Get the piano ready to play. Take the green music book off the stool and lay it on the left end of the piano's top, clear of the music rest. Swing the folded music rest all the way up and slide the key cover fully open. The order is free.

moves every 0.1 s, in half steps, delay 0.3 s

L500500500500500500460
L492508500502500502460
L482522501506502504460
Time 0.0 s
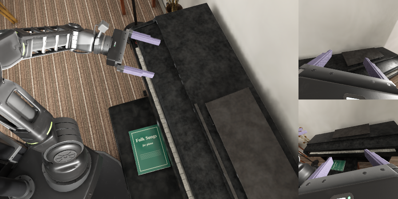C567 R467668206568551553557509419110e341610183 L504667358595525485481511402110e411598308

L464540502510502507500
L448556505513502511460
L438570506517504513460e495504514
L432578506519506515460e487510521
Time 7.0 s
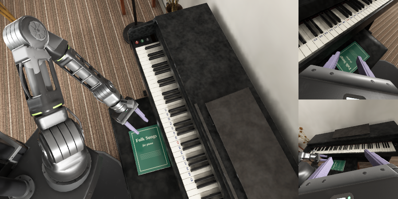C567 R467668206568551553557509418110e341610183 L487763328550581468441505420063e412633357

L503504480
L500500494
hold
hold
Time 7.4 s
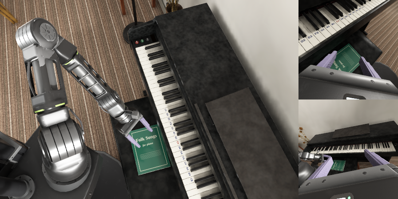C567 R467668206568551553557509418110e341610183 L489767317548580464439500420080e416640361

R500502500 L500502500
R500512500e500512500 L500512500e498514500
R500526498e500528500 L500526500e498528500
R500538498e500538500 L500538498e500538500
R500548498e502540498 L500546498e500548504
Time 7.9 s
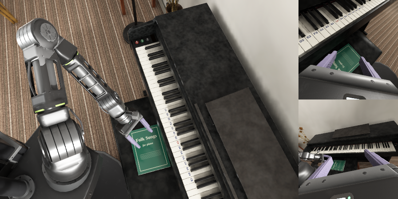C567 R467669206568551553557509418110e341610183 L489767317548580464439500421080e416641362

R500550498e504540496 L500550500e500552504
R500544500e502540498 L500544500e500546502
R500540500e502538500 L500538500e500540500
R500536498e500538502 L500536500e500536498
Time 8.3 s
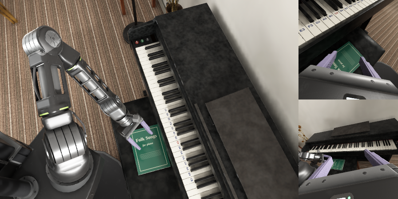C567 R467678206568551553557509418110e341617183 L489776317548580464439500421080e416649362

R500538498e500540502 L500536500e500536498
R500538498e500542500 L502538500e500538498
R500540500e500542500 L500540500e500542500
R500540500e500540500 L500540500e500542500
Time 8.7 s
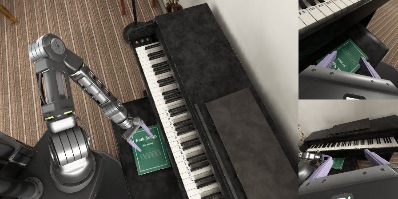C567 R467687206568551553557509418110e341625183 L489785317548580464439500420080e416659362

R500540498e500540500 L500538500e500540500
R500540498e500540500 L500538498e500540500
R502536498e500540500 L500536498e500538498
R502528500e498542502 L500528500e500528494
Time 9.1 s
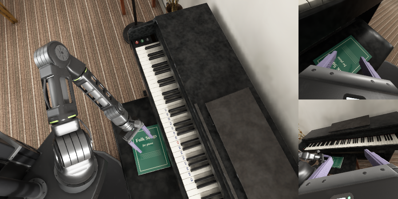C567 R467696206568551553557509418110e341634183 L489794317548580464439500420080e416668362

R500516500e496530504 L500516500e502514494
Le502504498
hold
hold
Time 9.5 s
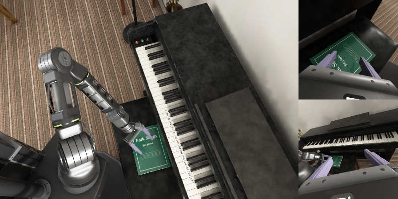C567 R467703206568551553557509419110e341643183 L489801317547580464439500420080e416675362

hold
hold
L508512496
L516524493500502500500
L521532491500504500500
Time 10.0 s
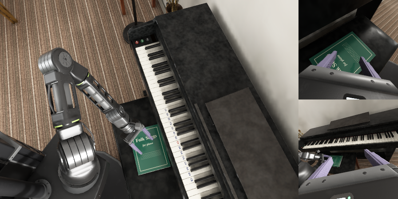C567 R467703206568551553557509418110e341645183 L489801317548580464439500421080e416676361

L521534491
L514530495500502502500
L506524496
L502520498
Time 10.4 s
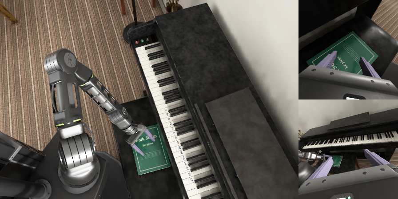C567 R467703206568551553557509418110e341645183 L492806316547580463438500421080e419681364

L500516500
hold
L498508502
hold
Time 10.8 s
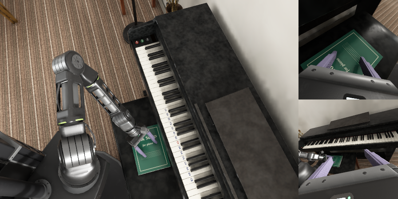C567 R467703206568551553557509418110e341645183 L494812315546580462437499422080e422688367

hold
L485508511504502500500
L471508520506504498500
L456510529506506498500
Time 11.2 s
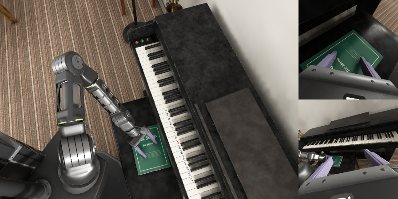C567 R467703206568551553557509418110e341645183 L494812315547580462437500422080e422688367

L452510531504508498500
L450510535506508498500
L450510535506508500500
L450510535504508502500
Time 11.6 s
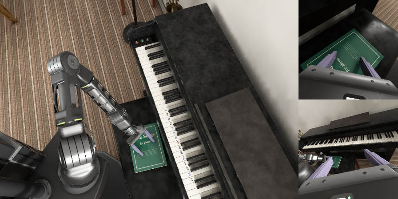C567 R467703206568551553557509419110e341645183 L489812318547580462434503425080e417687366

L450510535502508502500
L450510533502508502500
L448512533502508502500
L450512535502508502500
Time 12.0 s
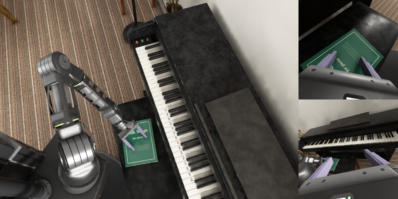C567 R467703206568551553557509419110e341645183 L479813325546580461430506429080e411683363

L450512537502508502500
L450512537504510504500
L448512535504510504500
L450512535504508502500
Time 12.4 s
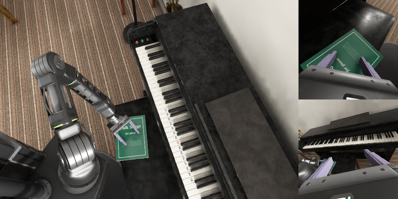C567 R467703206568551553557509419110e341645183 L468813331545579458425507434080e407681361

L450512535502508502500e484504495
L456512531502508502500e480508495
L467512524504506504500e480508495
L479510515
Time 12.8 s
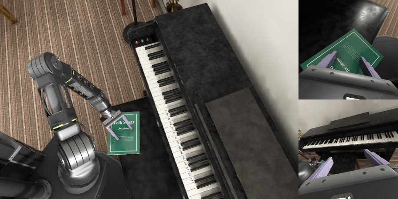C567 R467703206568551553557509419110e341645183 L458814338542579455421507439080e405680359

hold
L496510506502500502500
hold
hold
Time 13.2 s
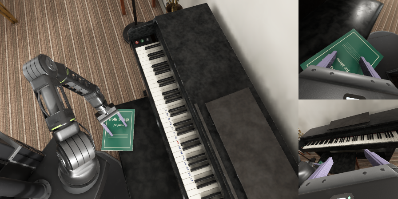C567 R466703206568551553557509418110e341645183 L451814342539579454418507443080e401681358

L490510503
L486508503e490502495
L486494501e487490489
L490476501504500502476e487476483
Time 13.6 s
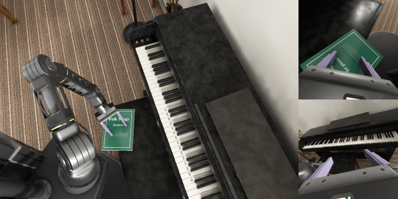C567 R467703206568551553557509419110e341645183 L451814342540579453418507443080e400681358

L486462505506504494500
L477464511511508485500
L471478516515512477500
L467490520518514473500
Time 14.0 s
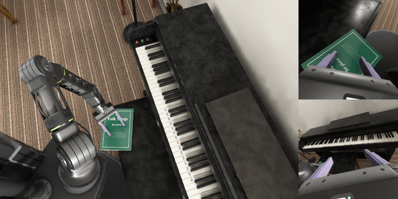C567 R467703206568551553557509419110e341645183 L449812343539580455418507443080e398679355

L465496522518514473500
L467498522518514473500
L467498522518514471500
L467496520518514471500
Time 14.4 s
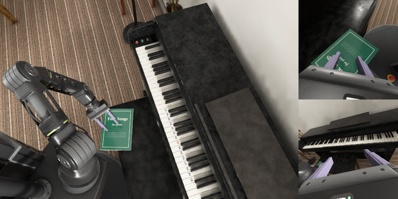C567 R467703206568551553557509418110e341645183 L442807346547578460416526452056e386677347

L465496520518514473500
L467496520518514473500
L469496520518514473500
L467498518518514473500e481540483
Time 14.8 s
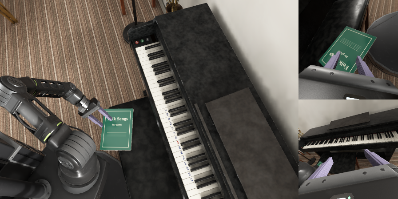C567 R466703206568551553557509419110e341645183 L435806351560572464420549466056e373685337

L471504514520516473500e488538491
L479512511520516475500e494542500
L488526503519516477500e500548508
L496536496521518477500e513538525
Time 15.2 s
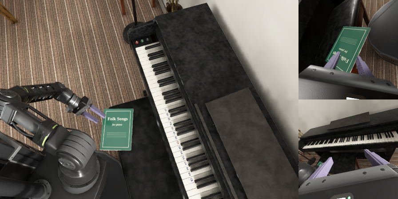C567 R466703206568551553557509419110e341645183 L427805355570563466430569482056e367694331

L500542492521518479500e524532539
L504544492521516481500e533528548
L511536489517514485500e532524542
L521528485513510491500e524514529
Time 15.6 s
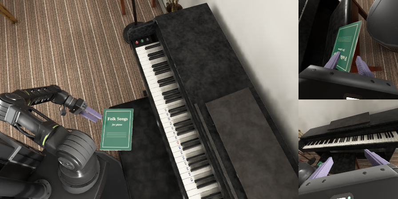C567 R466703206568551553557509419110e341645183 L424810356577554466443582503056e367703333

L531516484e515506519
L537508482502502498500e508498508
L539504480
L539504482
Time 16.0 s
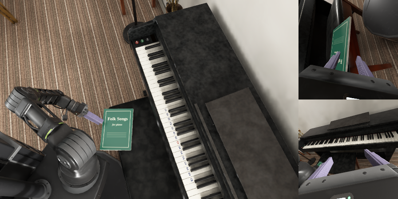C567 R466703206568551553557509418110e341644183 L426818354579549464454587519056e373709341

L535502484
L531502486
L519500491
hold
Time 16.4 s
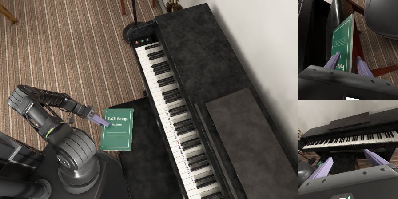C567 R466703206568551553557509418110e341645183 L434820350580549464455587520056e374709343

hold
L500500500
hold
hold
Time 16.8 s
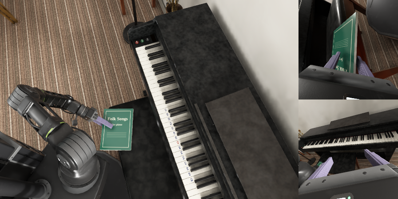C567 R466703206568551553557509418110e341645183 L439820348579549464455587520056e375709343

L502500500
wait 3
L500498500500500500460
L500496500500500500460
L500494500500500500460
L502494498
L502492498500500500460
L502490500500500500461
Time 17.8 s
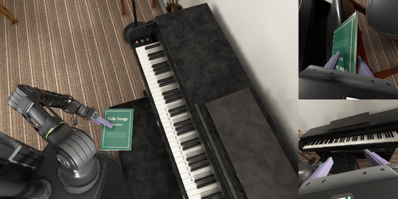C567 R466703206568551553557509418110e341645183 L438820349579549464455587520056e375708343

L500484500
L500474500
L500454498502500502500
L500438498500500498500
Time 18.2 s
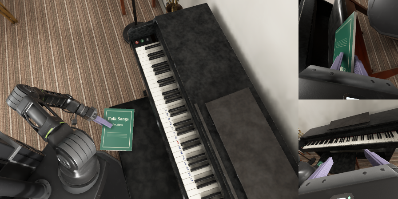C567 R466703206568551553557509418110e341645183 L439818348580547464457588519033e374707343

L500426500500500498500e500438492
L498422500500502496500
L498436500502502498500
L502452500502500498500
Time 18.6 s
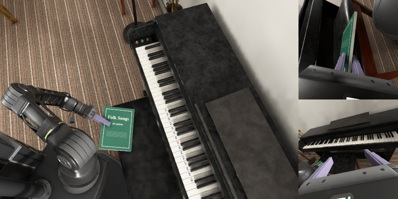C567 R467703206568551553557509418110e341645183 L439807348582543463460590517018e373701341

L502472500500500498500
hold
hold
hold
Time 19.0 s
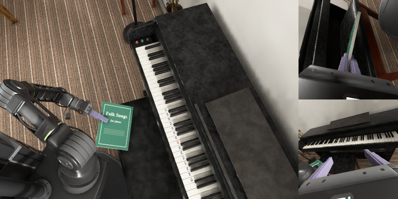C567 R466703206568551553557509418110e341645183 L439794348583541463463591516009e373690338

L502484508500498500500
L503466518500496502500
L502446530502494504500
L504432540504492506500
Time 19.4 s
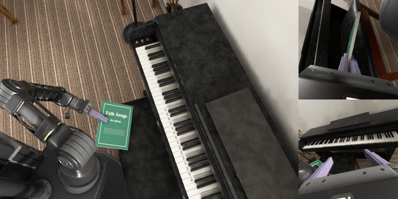C567 R466703206568551553557509418110e341645183 L439792349583541463463591516009e373689338

L507420547504488508500e529420486
L511412549502486506500
L515406549502486504500
L519406547500486502500
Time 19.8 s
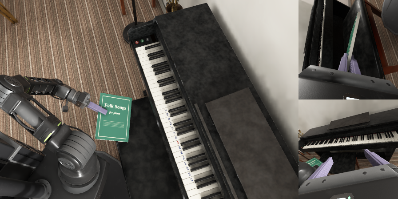C567 R466703206568551553557509418110e341645183 L439780356583546468457589516009e375678336

L523406545500484500500
L525408546500482498500
L531408546500482494500
L537408546498484492500e537458480
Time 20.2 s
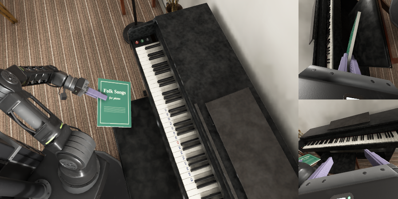C567 R467703206568551553557509418110e341645183 L443760367584550478452587512009e383661331

L543412547499484490500e525468477
L551416547499482488500e508480472
L557420547501482486500e503486480
L565426548501484484500
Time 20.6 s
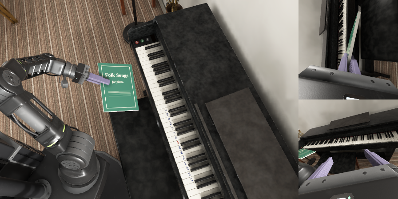C567 R467703206568551553557509418110e341645183 L450740377587547489453588505009e392649325

L575438549499486482500
L581448549499488480500
L587462547501492478500
L591474547503494478500
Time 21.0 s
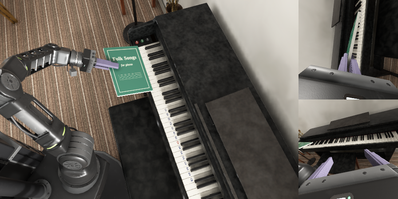C567 R467703206568551553557509418110e341645183 L463723388592539501461592499009e394645321

L595490546501498478500
L596504542501500478500
L594516540501502480500e505572580
L592526537501504480500e517578583
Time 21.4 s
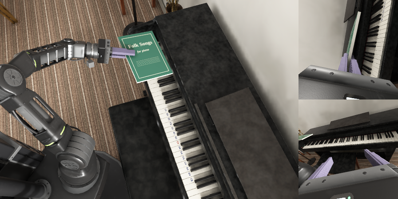C567 R467703206568551553557509419110e341645183 L483716399597524506476597498009e393650328

L586532533501506482500e521586579
L578534529501504486500
L561538522503502490500
L545542515502502494500
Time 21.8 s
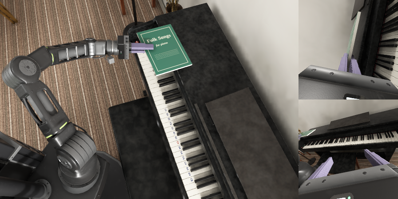C567 R467703206568551553557509419110e341645183 L503720408600509503491600499009e395665345

L532544508
L524542503
L512532501
L504522498
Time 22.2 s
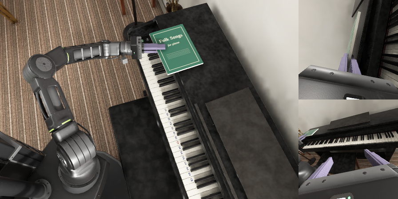C567 R467703206568551553557509419110e341645183 L515728413600503501497600500009e400680357

L500510498
L500504496500500500500
hold
hold
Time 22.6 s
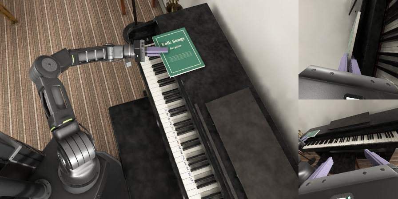C567 R467703206568551553557509418110e341645183 L517734414600502501498600499009e402686360

L502500498502500504527
hold
hold
hold
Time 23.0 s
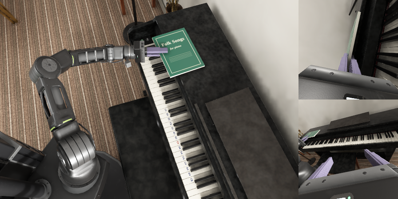C567 R467703206568551553557509418110e341645183 L517735413600502501498600499009e401687360

hold
hold
L500500498500500500500
hold
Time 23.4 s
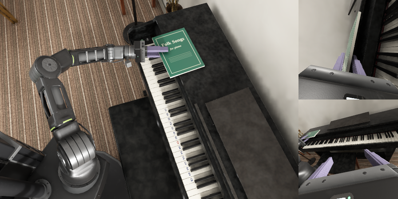C567 R467703206568551553557509418110e341645183 L517735413600503501497600500031e402687360

L490498497
L474498498
L456498497
L440498498
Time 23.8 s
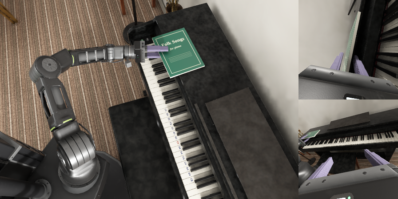C567 R467703206568551553557509418110e341645183 L517735413600503501497600500036e402687360

L442494493500500504500e481468479
L459488482499502512500e491448475
L484480469501502520500e504428470
L506474462500502526500
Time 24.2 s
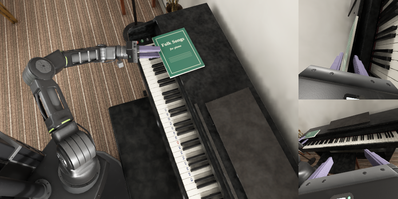C567 R467703206568551553557509418110e341645183 L506735413600503502497600500036e397685358

L516478465501502524500
L516484473501502518500
L509490484499502512500
R500500498 L504494492
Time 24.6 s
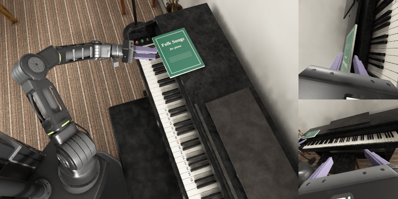C567 R467703206568551553557509418110e341645183 L504730407598519501481598500036e398670351

hold
hold
hold
L510500503
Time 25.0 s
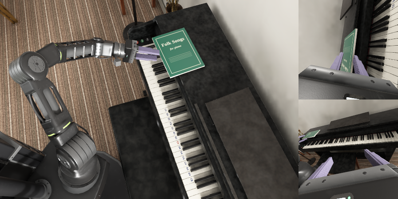C567 R467703206568551553557509418110e341645183 L506729404596526500474596500036e402661347

L522500507
L528500508
L529498510
L539498510
L551498513
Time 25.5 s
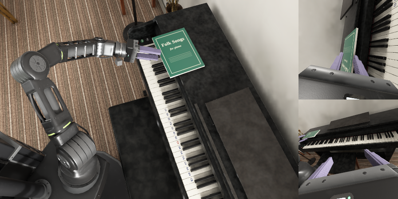C567 R467703206568551553557509418110e341645183 L508729405597526499474597500036e403662349

L557500515
L557500515
L557500515
L557500515
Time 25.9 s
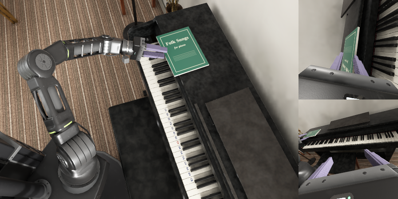C567 R466703206568551553557509419110e341645183 L516729407597526499474597500036e407665352

L557500515
L553500513
L545500511
L534500508
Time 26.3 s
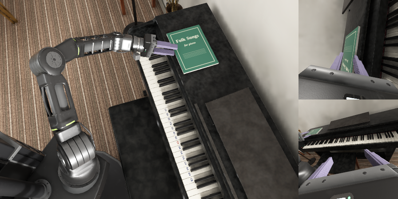C567 R467703206568551553557509418110e341645183 L527729411597526499474597500036e413669357

L520500505
hold
hold
hold
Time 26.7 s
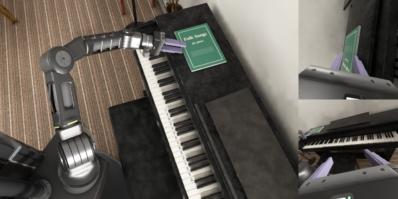C567 R466703206568551553557509419110e341645183 L536729414597526499474597500036e419672360

L490490495
L479478489500500500540e489472483
L476460473500504500540
L483450457502508502540
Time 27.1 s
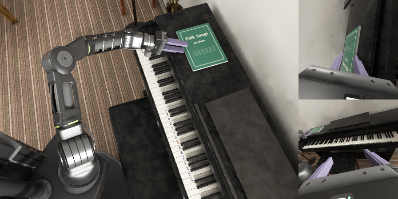C567 R467703206568551553557509418110e341645183 L537729414597526500474597500036e420672361

L516456439502514502540
L550468427500520504540
L569474422500522504540
L569472422502522504540e549478491
